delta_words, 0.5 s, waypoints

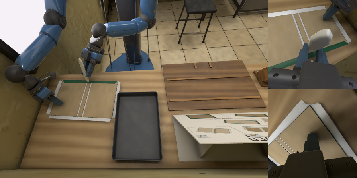R -448 604 263, 28 94 -19, -78 34 53, 0. L -300 543 401, -44 61 -66, -84 -1 55, 23. Base. Camera 620, -8 88 48, 100 9 0

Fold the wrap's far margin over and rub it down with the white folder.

R right 0 tipaway 0 L left 15 up 16 near 108 tipaway 11 ccw 6 tipright 6 close 22 B500500500
